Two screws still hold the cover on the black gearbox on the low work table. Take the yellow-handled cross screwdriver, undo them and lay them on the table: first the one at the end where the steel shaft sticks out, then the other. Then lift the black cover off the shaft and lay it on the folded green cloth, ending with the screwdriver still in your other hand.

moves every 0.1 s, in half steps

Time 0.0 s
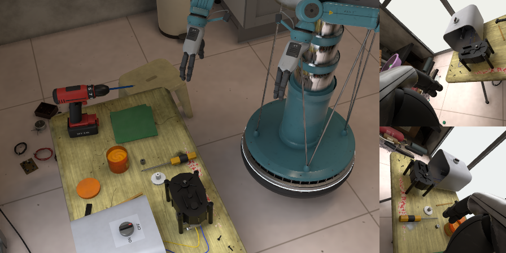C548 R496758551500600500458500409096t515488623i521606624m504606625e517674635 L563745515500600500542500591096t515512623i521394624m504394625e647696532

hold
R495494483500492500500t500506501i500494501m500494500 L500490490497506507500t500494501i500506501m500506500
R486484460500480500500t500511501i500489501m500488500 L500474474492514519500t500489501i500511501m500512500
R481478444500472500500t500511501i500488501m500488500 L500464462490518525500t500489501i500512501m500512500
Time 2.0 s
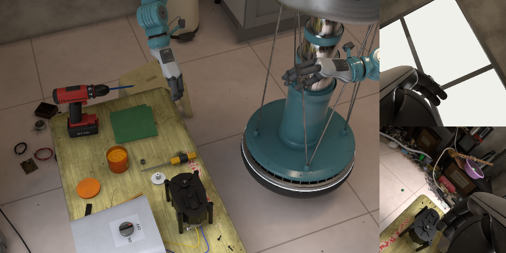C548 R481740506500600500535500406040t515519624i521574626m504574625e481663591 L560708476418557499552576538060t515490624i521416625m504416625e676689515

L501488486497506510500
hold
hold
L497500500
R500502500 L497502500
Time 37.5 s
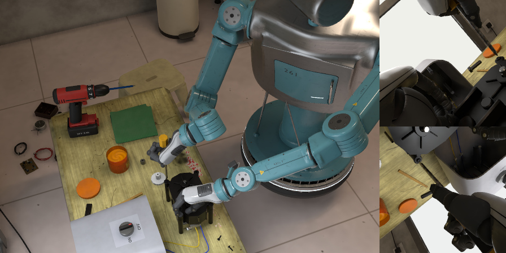C548 R461768477421527556464554424000t572587584i522547571m506537566e501775527 L488796438464593496592536513007t516461623i521439625m505439625e591728450

Lt499517504
L503516500t499518504
Lt499519504
R497500497 Lt499521504
Lt499522504
Lt499523504
Lt499524504
Lt499525503
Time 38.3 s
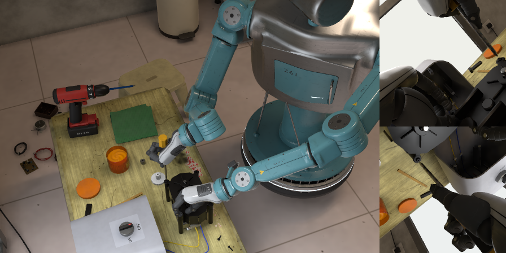C548 R461768476421527556464554424000t572587584i522547571m506537566e500775527 L488796438464593496592536513008t516462623i521439625m505439625e591728450

R500502497 Lt499525503
R500504497 Lt498526503
R500508497
R498508499 Lt498525503
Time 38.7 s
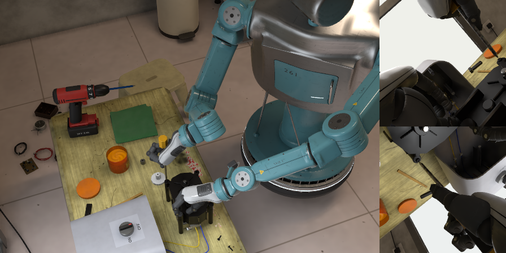C548 R461768476421527556464553423000t572587584i522547571m506537566e501775527 L488796438464593496592536513011t515465624i521439625m505439625e591727450

R498508499
R498508499
R501508498 Lt499525502
R501508498 Lt499526502
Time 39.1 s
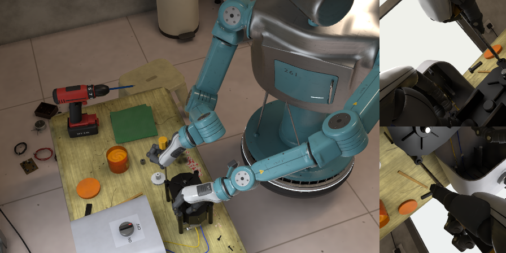C548 R461769476421527556464553423000t572587584i522547571m506537566e501776527 L488796438464593495592536513012t515466624i521439625m505439625e591727450

R498508499
R498510499i500500494m500502493
R500512500
hold
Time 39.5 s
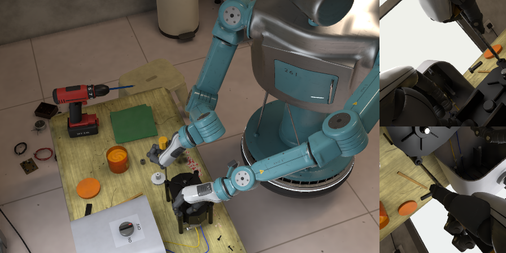C548 R461770476422528555465553423000t572587584i522546571m506536566e501776528 L488796438464593495592536513013t515467624i521439625m505439625e591727450

Rm500502493
hold
hold
R495512493503484503500
R493514487503468503500i500500494e501514531
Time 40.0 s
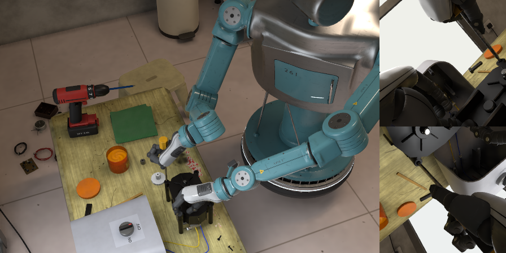C548 R460770476419529552468552421000t572587585i522546571m506536566e501776529 L488796438464593495592536513013t515467624i521439625m505439625e591727450

R491514485503462503500m500502493e508518538
R491516485503462503500e502516542
R493516484505462504500m499502493
R494518482505460504500i500500494
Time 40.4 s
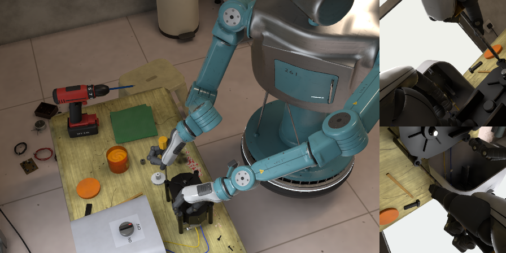C548 R458770472409529528490552415000t573586585i522545570m506536565e500779536 L488795438464593495592536513013t515467624i521439625m505439625e591727450

R495518483505460504500m500502493 Lt499524502
R496520486502460504500m500502493
R497520482503458505500i500501494m500502492
R498520483503458505500
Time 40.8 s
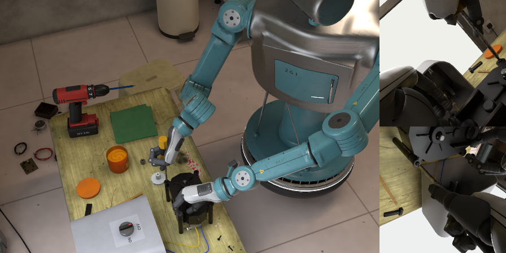C548 R457770467404530502515552416000t574585585i522544569m506534564e495779544 L488796438464593495592536513013t515467624i521439625m505439625e591727450

R499520482503458505500i500501494
R501520483502460507500i500501494m499503492
R500520490502474507500i500501494
R500520497501488506500i500501494 Lt499523502
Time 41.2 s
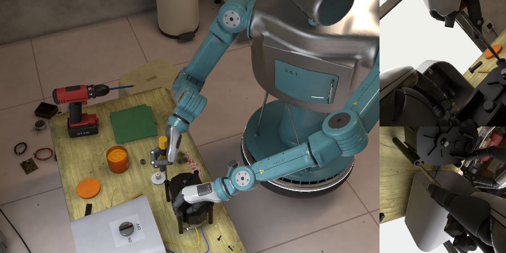C548 R458770464407530480534552421000t574585585i523543568m506533563e490777551 L488796438464593495592536513013t515467624i521439625m505439625e591727450

R498520499501494506500i500501494
Lt499523503
R500518497502494507500i500502493
R500520490502480507500
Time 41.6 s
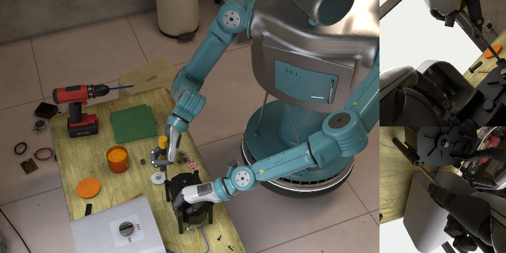C548 R458770463407530478535552422000t574585585i523542568m506533562e490777551 L488796438464593495592536513013t515467624i521439625m505439625e591727450

R500522487501466506500
R501522486501460506500i500502493
R504524485499458507500 Lt500523502
R505524484499456507500
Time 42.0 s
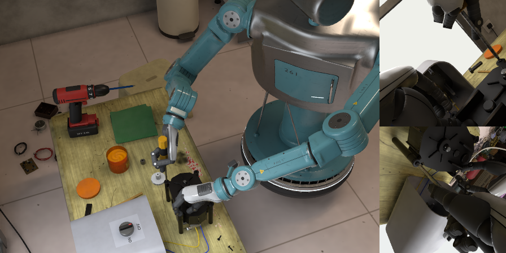C548 R459771460415529456552551432000t575585584i523541567m506532562e483772558 L488796438464593495592536513013t515467624i521439625m505439625e591727450

R505526484501456506500i499502494 Lt500522502
R508526486499456507500i499502494
R508526486498456506500e471468539
R511526486498454506500e471466533 Lt500522503
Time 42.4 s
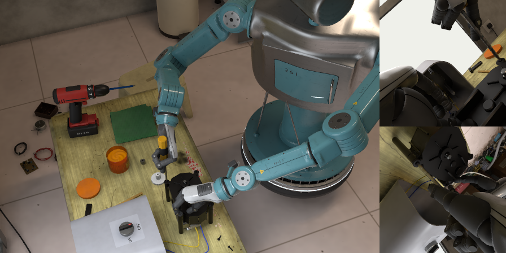C548 R461771456430530435569551449000t575585584i523541566m506532561e475765564 L488796438464593495592536513012t515466623i521439625m505439625e591728450

R510526488498456506500i500502493
R506526492498470506500
R501526496
hold
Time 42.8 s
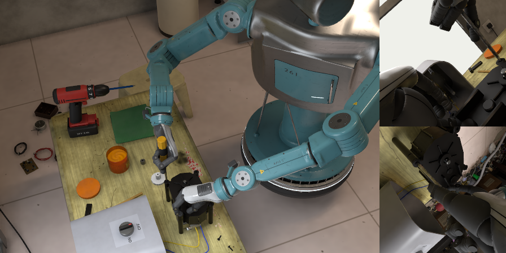C548 R463771454443530423577551463000t575585584i523540566m506531561e470759566 L488796438464593495592536513012t515466624i521439625m505439625e591728450

hold
R505526497495478506500
R511528493495464506500
R510528490496458505500
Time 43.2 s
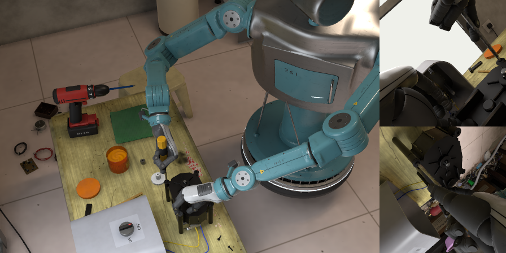C548 R465771453452530418581551471000t575585584i523540566m506531561e468756567 L488796438464593495592536513012t515466624i521439625m505439625e591728450

R513530490496456505500
R516528493495454506500
R515528494493456505500 Lt500522503
R511528496493470505500
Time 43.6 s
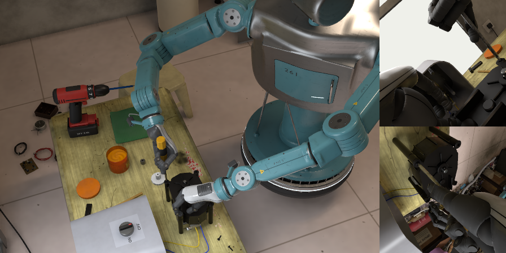C548 R468771451475530408586551494000t575585584i523540566m506531561e465751565 L488796438464593495592536513012t515466624i521439625m505439625e591728450

R505528497493484505500
Lt500521503
hold
R504528498493488505500
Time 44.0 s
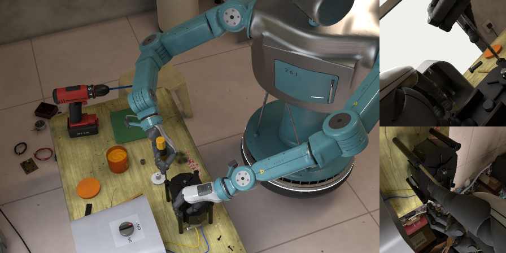C548 R469771451478530407586551497000t575585584i523540566m506531561e464751564 L488796438464593495592536513012t515466624i521439625m505439625e591728450

R508528499492476504500
R514528498492462504500
R517530495492456504500
R517530495493454502500
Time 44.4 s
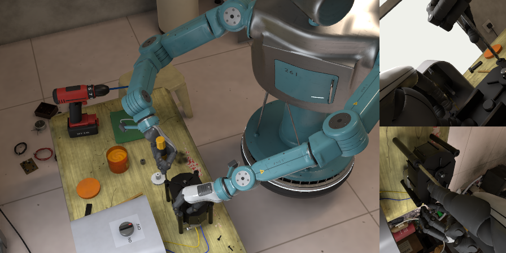C548 R472771451495530405585551511000t575585584i523540566m506531561e464752561 L488796438464593495592536513012t515466624i521439625m505439625e591728450

R518530497493452502500
R520530501490454502500
R514528501490468502500
hold
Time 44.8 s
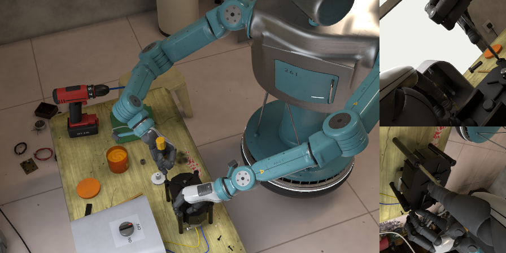C548 R475771451517530406580552531000t575585584i523540565m506531561e465752554 L488796438464593495592536513012t515466624i521439625m505439625e591728450

hold
hold
R497520497493498499500
R494512498493506499500
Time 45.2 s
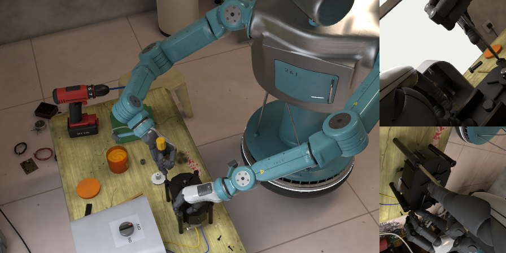C548 R475771451516531406580552531000t575585584i523540566m506531561e465752554 L488796438464593495592536513012t515466624i521439625m505439625e591728450

R494502501490510500500
R493494502490510500500
R494490501493506499500
R497490500496508502500
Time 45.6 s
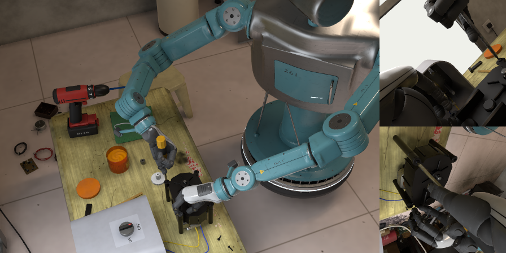C548 R474769451508528404582552522000t575585584i523540566m506532562e464752558 L488796437464593495592536513012t516466624i521439625m505439625e591727449

R486498502499534502500 Lt499521503
R472502503500564500500
R471502507500576500500
R474502510500576500500
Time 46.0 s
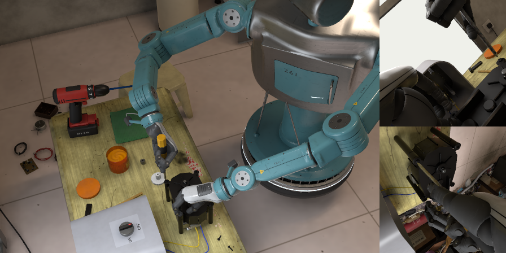C548 R468769452471528408584554490000t575585584i523540566m506532562e464750567 L488795437464593495592536513013t516467624i521439625m505439625e591727449

R477502512500576500500e525538507
R476502517498578499500e545570482
R477502520500580500500e556582463
R478502524500582500500e562578442
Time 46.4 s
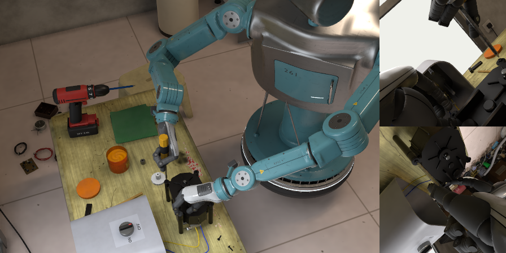C548 R462769457427527437566553447000t575585584i523540566m506532562e471761564 L488795438464593495592536513013t515467624i521439625m505439625e591727449

R481500526500584500500e565568429
R486502530501584498500
R492504532501584498500 Lt499520503
R499504530503584500500
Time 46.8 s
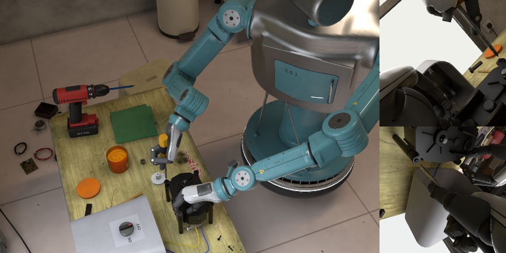C548 R458768465404527489525552418000t575585584i523540566m506532562e484773549 L488795438464593495592536513013t515467624i521439625m505439625e591727450

R505504529503584500500
R510502529503582500500e565512406
R511502519503556500500e557510433
R509502505503524500500 Lt498521502
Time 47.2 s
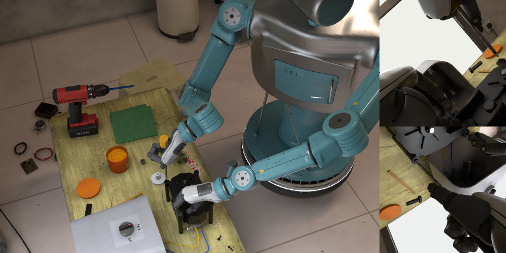C548 R459768473412527539480553417000t575585584i523540566m506532562e496776532 L488795438464593495592536513012t515466625i521439625m505439625e591727449

R503504500
hold
R500504497501500498500
Lt498521502
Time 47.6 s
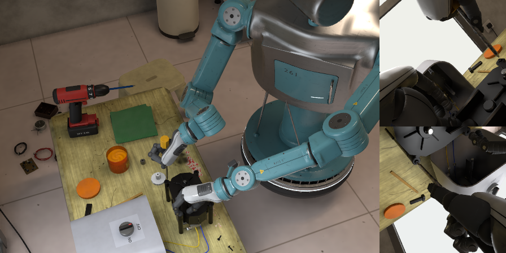C548 R460768473413527541478553418000t575585584i523540566m506532562e497776531 L488795438464593495592536513012t515466624i521439625m505439625e591727449

R497504500498500499500
R495506503496502499500e509506508
R493510505494502498500e517510508 L503526500t498521502
R496512502e518512507
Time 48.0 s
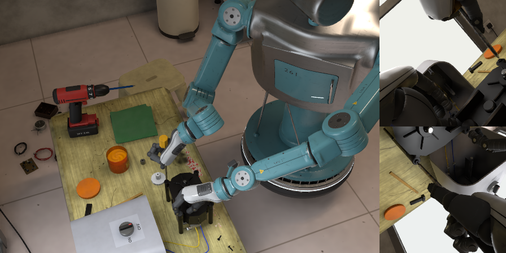C548 R459769474413529541477551417000t575585584i523540566m506532562e499777532 L488795438464593495592536513013t515467624i521439625m505439625e591727450

R498512499500500500500e515510504 L506528499
R500514500502500501500 L504528498
R500514500503500503500 L504530498t499521502
R498520499507498503500e509506505
